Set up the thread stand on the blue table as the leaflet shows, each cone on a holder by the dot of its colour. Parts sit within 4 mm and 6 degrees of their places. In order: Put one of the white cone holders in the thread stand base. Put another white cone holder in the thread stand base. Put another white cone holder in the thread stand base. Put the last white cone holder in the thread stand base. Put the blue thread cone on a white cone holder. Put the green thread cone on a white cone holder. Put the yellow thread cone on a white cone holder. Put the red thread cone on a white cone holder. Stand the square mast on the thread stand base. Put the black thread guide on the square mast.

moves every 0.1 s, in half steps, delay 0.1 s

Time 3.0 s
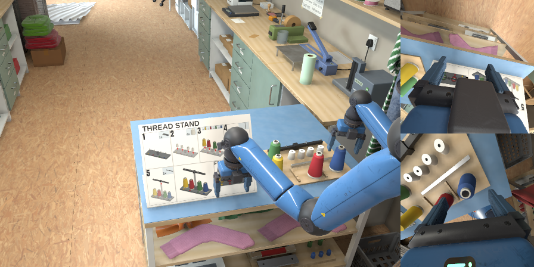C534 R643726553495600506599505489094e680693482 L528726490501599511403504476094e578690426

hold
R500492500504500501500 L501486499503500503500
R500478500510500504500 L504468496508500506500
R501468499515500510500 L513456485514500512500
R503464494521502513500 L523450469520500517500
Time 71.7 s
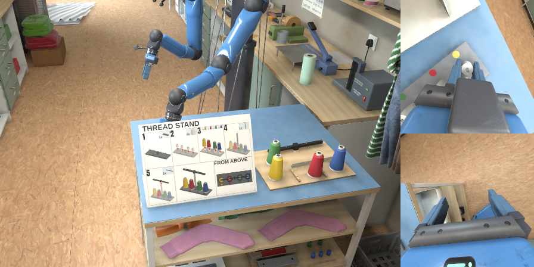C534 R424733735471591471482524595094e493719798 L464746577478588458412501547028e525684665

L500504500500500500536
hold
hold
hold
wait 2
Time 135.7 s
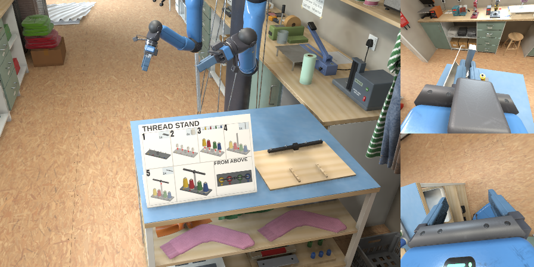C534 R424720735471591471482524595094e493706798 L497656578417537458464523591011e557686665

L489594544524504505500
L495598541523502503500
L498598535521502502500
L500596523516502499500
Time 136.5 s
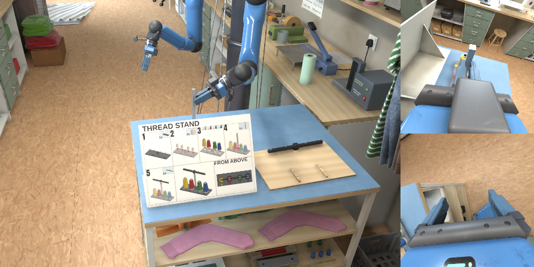C534 R424720735471591471482524595094e493706798 L495696590415543469466500594011e560697682

L500506500
L500500500
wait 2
L500500500
L499504499
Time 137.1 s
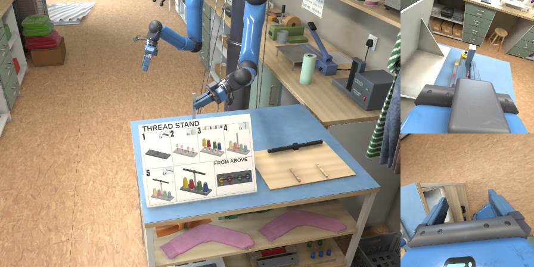C534 R424720735471591471482524595094e493706798 L495698590415543469466500594011e560697682

L497506500
L499508501
L500510500501500501500
L500510500
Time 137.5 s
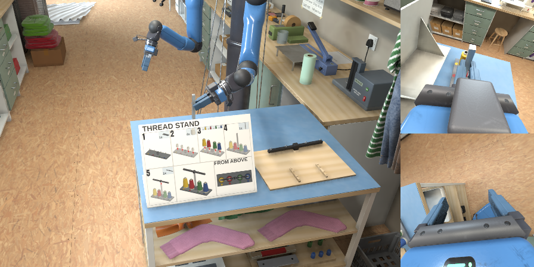C534 R424720735471591471482524595094e493706798 L494699590415543469466500594011e560697683

L501510501
L501510501
L500510500
L500510500
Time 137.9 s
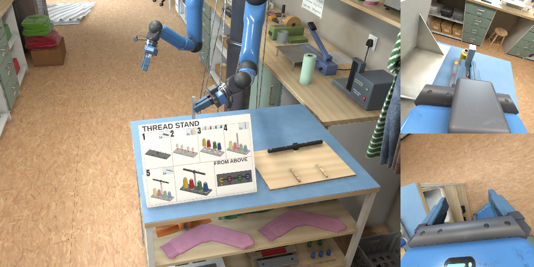C534 R424720735471591471482524595094e493706798 L494702590415542469466500594011e560698683

L500510500
L500510500
L499510501
L500510503
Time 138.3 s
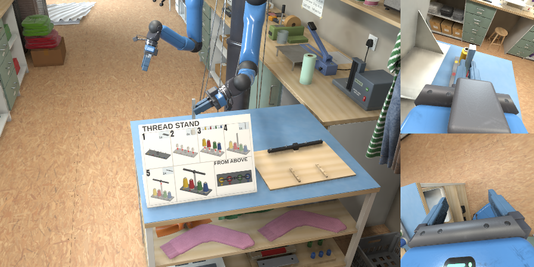C534 R424720735471591471482524595094e493706798 L494704590415542470466500594011e560698684

L500508500
L500508500
L500508500
L500510500
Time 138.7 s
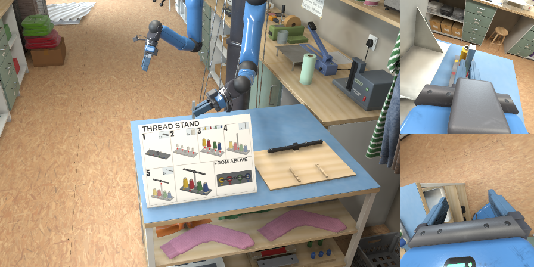C534 R424720735471591471482524595094e493706798 L494707590415542470466500594011e561698684

L500510500
L500510500
L500508500
hold
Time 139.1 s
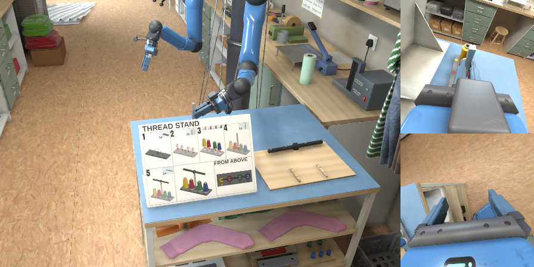C534 R424720735471591471482524595094e493706798 L494709590415542470466500594011e561698684

hold
R500500500 L500504500500500500533
hold
hold
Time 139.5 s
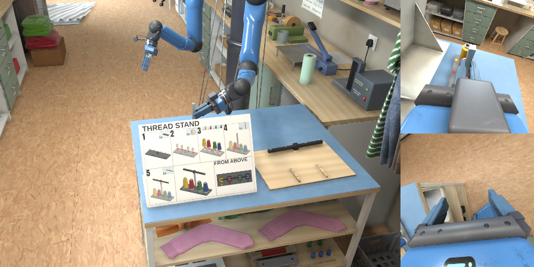C534 R424720735471591471482524595094e493706798 L495709590415542469466500594016e561698685

hold
hold
hold
L511494506
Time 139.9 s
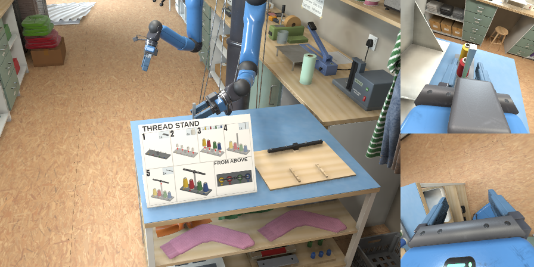C534 R424720735471591471482524595094e493706798 L494710590415542470466500594044e561698685

L532490513
L556488515501500499500
L580486511503500494500
L593486507504502490500
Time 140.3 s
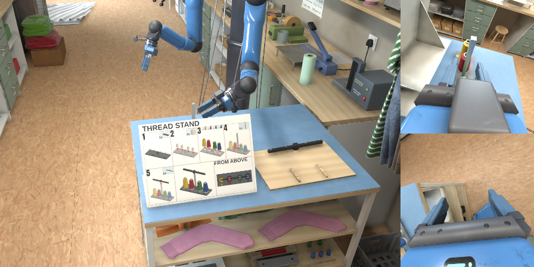C534 R423720735471591471482524595094e493706798 L506707592416544470466500594044e565700687

L600490503504502487500
L603494500504502485500
L605500499506502483500
L605502499507500482500
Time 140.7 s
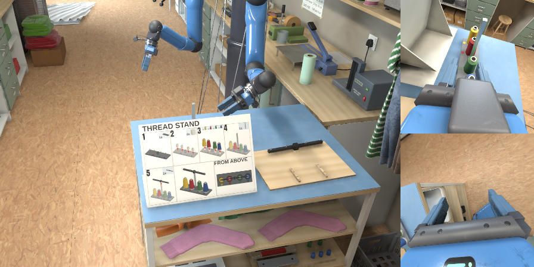C534 R424720735471591471482524595094e493706798 L529706592421554472467500594044e571698684

L605506499507500482500
L606508498507502479500
L605512499507502479500
L605514499507502479500
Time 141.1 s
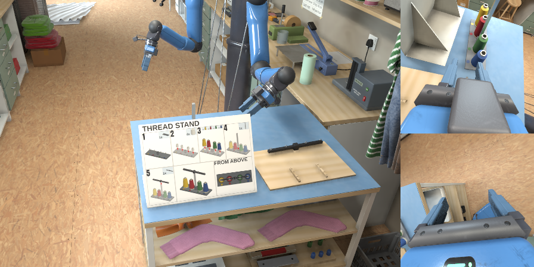C534 R424720735471591471482524595094e493706798 L552708592429567476468500595044e578695679

L606516500507502479500
L606520500507500479500
L605524499507500479500
L602528499507502479500
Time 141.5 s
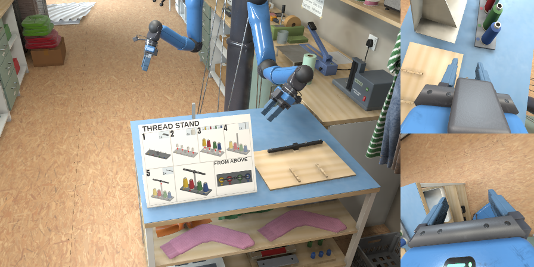C534 R424720735471591471482524595094e493706798 L576712591440578480468500595044e585691675

L600532500507502479500
L596540502506500480500
L592548500505500482500
L581560500504500485500
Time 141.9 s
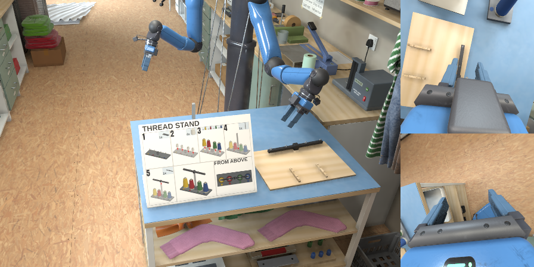C534 R424720735471591471482524595094e493706798 L597721591452586485469500595044e592687671

L564570500503500486500
L542568501503500489500
L523556500503500492500
L508536500
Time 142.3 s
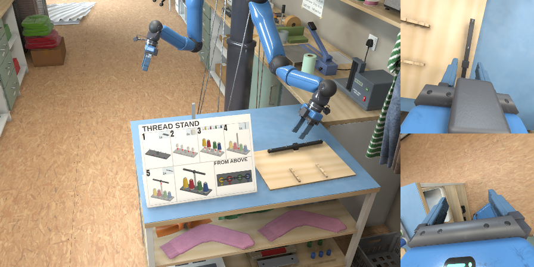C534 R424720735471591471482524595094e493706798 L608736591459590488470499595044e595685670

L500516500500500497500
hold
hold
L500500500
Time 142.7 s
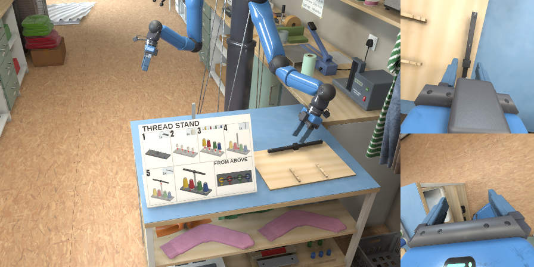C534 R424720735471591471482524595094e493706798 L608738591460591488470500595044e595685670

hold
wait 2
L499522501
L499546501
L500550500
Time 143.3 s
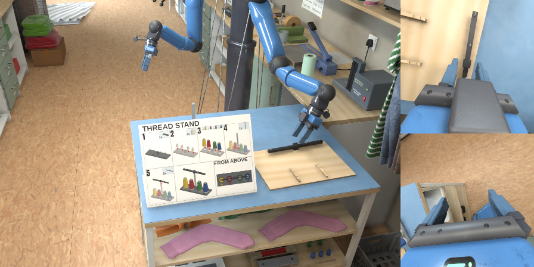C534 R424720735471591471482524595094e493706798 L608741591460591488470500595044e595685670

L501542499499500499500
L501524499
L500508500
hold
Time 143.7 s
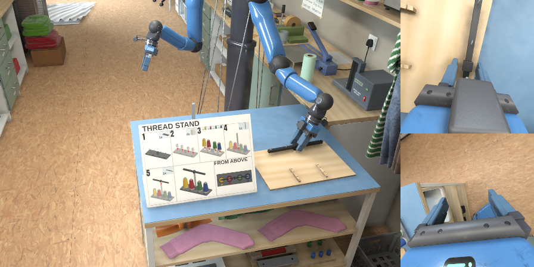C534 R424720735471591471482524595094e493706798 L608749591460591487470500595044e595685669

L500500503
hold
L500500500
hold
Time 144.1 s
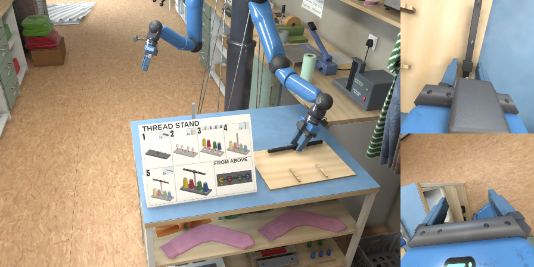C534 R424720735471591471482524595094e493706798 L608749591460591487470500595044e595685669

hold
L500500500500500500460
L500500500500500500460
L500498500500500500460
L500498500500500500460
L500500500500500500472
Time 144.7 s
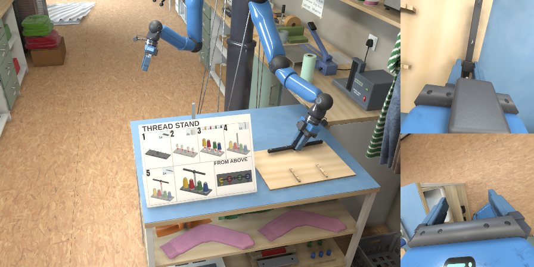C534 R424720735471591471482524595094e493706798 L608749591460591487470500595022e595685669

hold
L500496500
L503480494499500499500
L507460485494500497500
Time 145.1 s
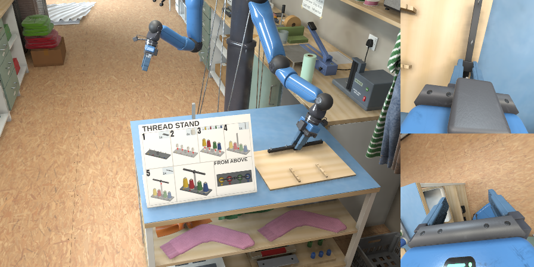C534 R424720735471591471482524595094e493706798 L608747590460591487470501595022e595685669

L512440466490500496500
L514426448486500494500
L509416441485500493500
L501416441485500493500
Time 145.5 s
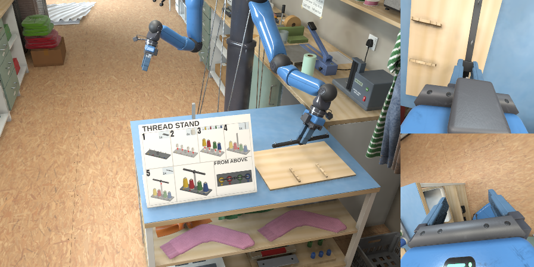C534 R424720735471591471482524595094e493706798 L610732580464591478470511595022e596681665

L492414443485500493500
L485412445485500493500
L475412449486500494500
L468414453487500496500
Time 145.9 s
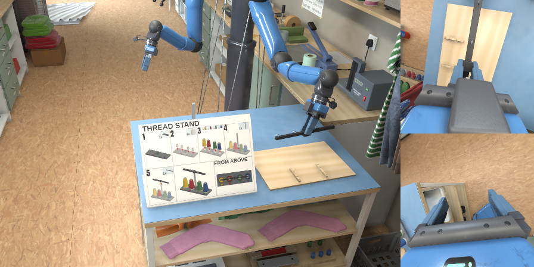C534 R424720735471591471482524595094e493706798 L607713568469590468471523593022e595676659

L463416456487500496500
L457416458487500498500
L448418464487502498500
L444422468489502500500
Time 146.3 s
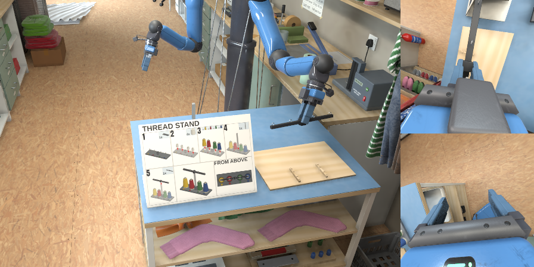C534 R424720735471591471482524595094e493706798 L597694559471587459472533590022e591672654

L437422472490500501500
L433424476490500501500
L428428480490500501500
L424430485491500503500
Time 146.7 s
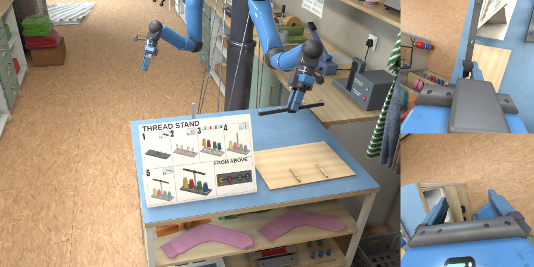C534 R424720735471591471482524595094e493706798 L582677553471583453472540587022e584668649

L421436490493500504500
L418440496494502506500
L414444500496502507500
L411448506497502506500
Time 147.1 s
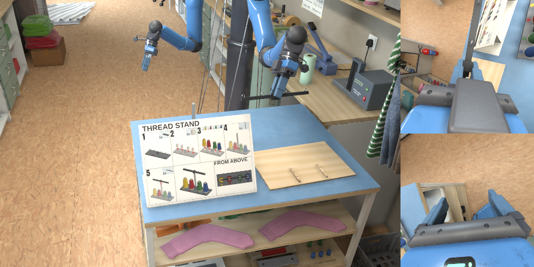C534 R424720735471591471482524595094e493706798 L564664552467580449471542586022e576665646

L408454511498502507500
L406458515500500508500
L405466520500500508500
L403472527503502509500
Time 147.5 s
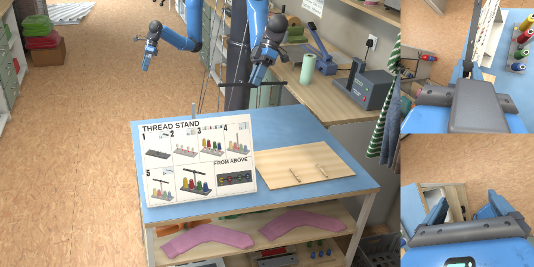C534 R424720735471591471482524595094e493706798 L543655556463578449469541585022e566663645

L403482532506502509500
L403490535508502509500
L405500539510502507500
L409508544513500507500
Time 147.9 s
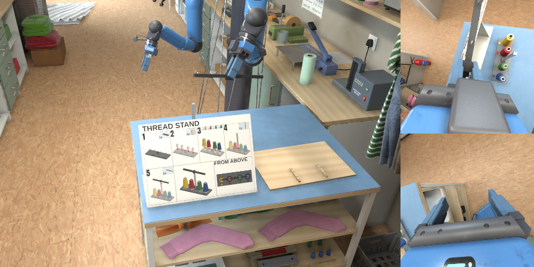C534 R424720735471591471482524595094e493706798 L521653564458578454467534588022e555664646

L413522548514500506500
L419532551517502506500
L426546553520500503500
L435558554523500500500
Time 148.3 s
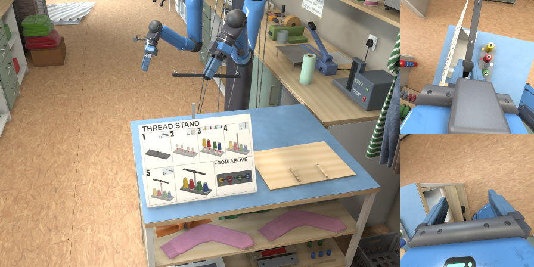C534 R424720735471591471482524595094e493706798 L503660575455582464466521592022e546668651

L448570553523500498500
L461582549524500496500
L480586542523500495500
L492582535521500493500
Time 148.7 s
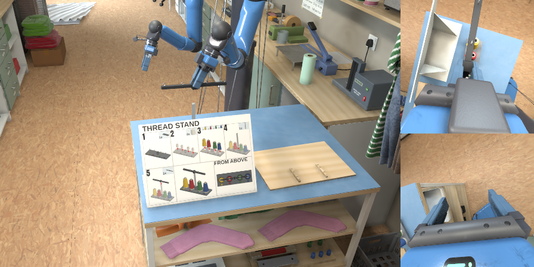C534 R423720735471591471482524595094e493706798 L494678586458588479466506594022e543674657

L500566523514500495500
L501548513507500499500
L501524504503500500500
L501508501
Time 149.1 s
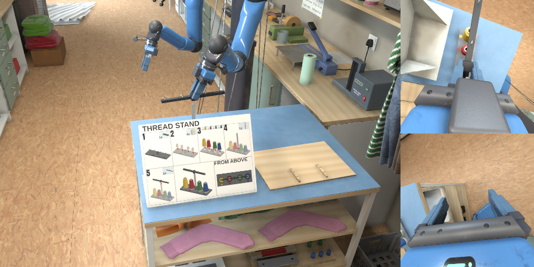C534 R424720735471591471482524595094e493706798 L494689589460591486466500594022e543678661

hold
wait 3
L500500500
L500504503
L500508503
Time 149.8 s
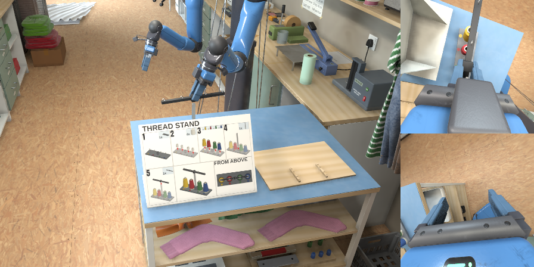C534 R424720735471591471482524595094e493706798 L494690590460591486466500594022e543678661

L501510501
L501510501
L501510501
L500510500
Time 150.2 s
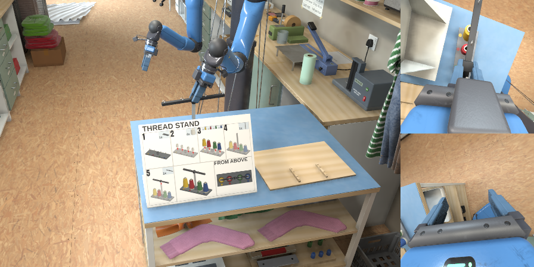C534 R424720735471591471482524595094e493706798 L494692590460591486466500594022e544679662

L500510500
L500510500
L500510500
L501510501
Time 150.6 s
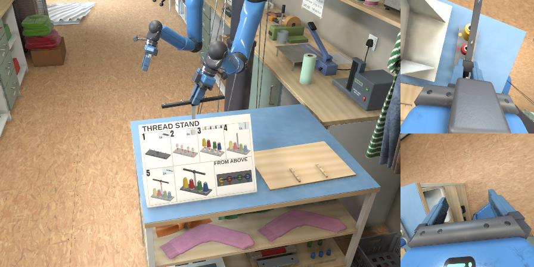C534 R424720735471591471482524595094e493706798 L494695590460591486466500594022e544680663

L501510501
L500508500
L500510500
L500510500
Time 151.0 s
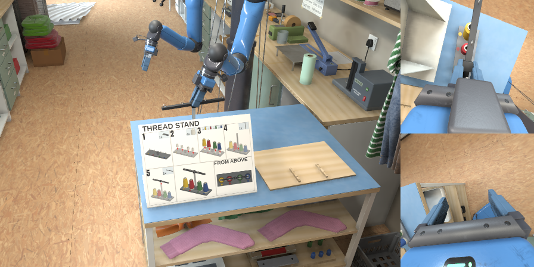C534 R424720735471591471482524595094e493706798 L494697590460591486466500594022e544681663

L500506500
L501504501
hold
hold
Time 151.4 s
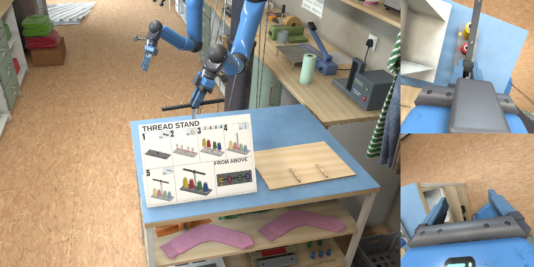C534 R424720735471591471482524595094e493706798 L494697590460590486466500594022e545681664

L500504500501500499538
hold
hold
L500504500500500500500
hold
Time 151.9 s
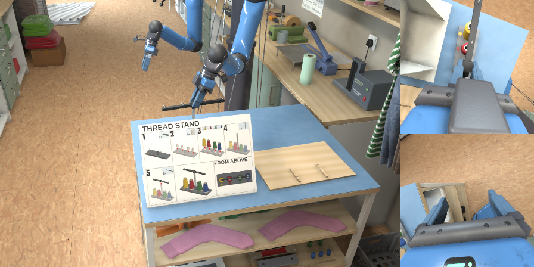C534 R424720735471591471482524595094e493706798 L494697590460591486466500594025e545681664

hold
hold
hold
hold
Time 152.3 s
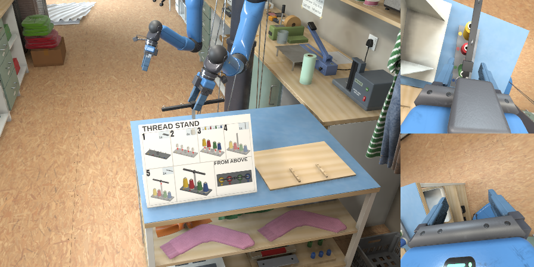C534 R424720735471591471482524595094e493706798 L494698590460591486466500594060e545681664

L500484503
L501462501
L499438499491502503500
L497420494480502508500
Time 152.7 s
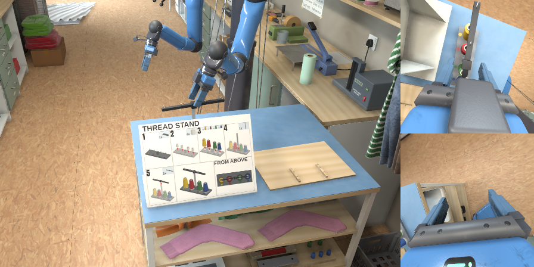C534 R424720735471591471482524595094e493706798 L494690590459590484467502594060e544680662

L497416494471502514500
L497420494469502516500
L496424496469500516500
L497424494471500517500
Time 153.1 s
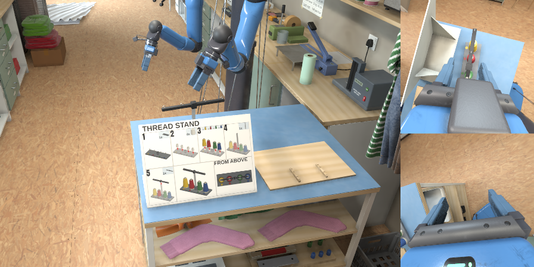C534 R424720735471591471482524595094e493706798 L494672588449579464466520592060e545681663

L497438494477500514500
L499460496486498511500
L499480499493498507500
hold
